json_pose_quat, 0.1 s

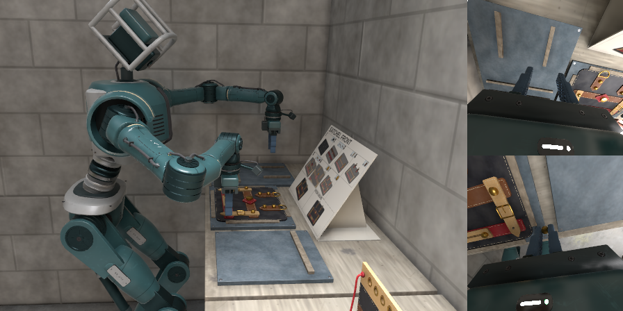R 348 -189 58, 0 0 -100, 1 -100 0, 13. L 548 279 129, 0 0 -100, 0 -100 0, 48. Base. Camera 289 -1296 539, 6 96 -27, 100 -6 2
{"right": {"position": [0.348, -0.189, 0.058], "rotation": [0.002, -1.000, -0.003, 0.001], "gripper": 0.013}, "left": {"position": [0.548, 0.279, 0.129], "rotation": [0.002, 1.000, -0.002, 0.000], "gripper": 0.048}, "base": [0.000, 0.000, 0.000]}

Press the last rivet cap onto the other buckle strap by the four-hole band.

{"right": {"position": [0.350, -0.138, 0.057], "rotation": [0.003, -1.000, -0.003, 0.000], "gripper": 0.007}, "left": {"rotation": [0.003, 1.000, -0.001, -0.001]}}
